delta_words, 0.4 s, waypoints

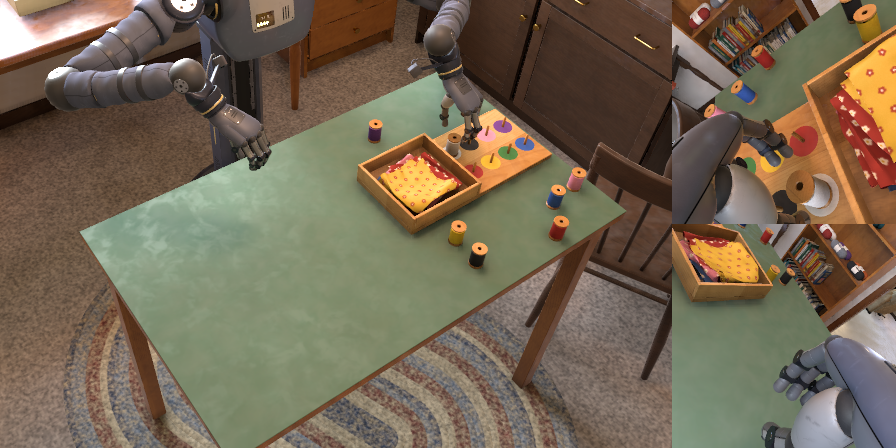R -136 1138 1182, 8 100 -3, 94 -9 -34, 29, tips 15 25 124, 21 69 125, 4 69 125, -13 70 121, -27 72 110. L 346 1216 1380, 0 100 0, -69 0 72, 52, tips 15 -14 124, 24 -81 126, 6 -80 125, -10 -40 66, -21 -39 60. Base. Camera 1310, 3 75 66, 100 -4 0

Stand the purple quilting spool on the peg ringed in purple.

R right 0 tipaway 0 close 1t500500500i500501499l500500500 L left 42 up 29 away 12 cw 1 close 1t500500500i500500500m500500500r500500500l500500500 B500500500
